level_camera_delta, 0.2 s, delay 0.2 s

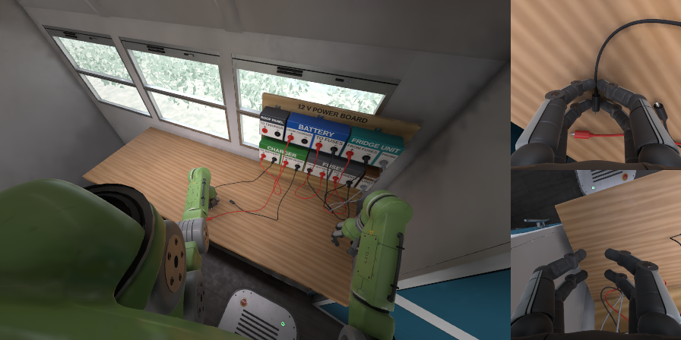R 316 635 202, 1 100 1, -79 0 61, 26, tips 19 -21 147, 18 21 147, -18 21 147, -18 -21 146. L -246 840 481, -3 100 8, 94 0 33, 0, tips 18 8 147, 18 -8 147, -18 -13 147, -18 14 147. Base. Camera 858, 0 76 65, 100 0 0

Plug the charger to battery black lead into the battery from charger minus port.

R500500501500500500501i500500500m500500500r500500500 L501507500500500499500t500469479i500542467m500546466r500455468 B500500500
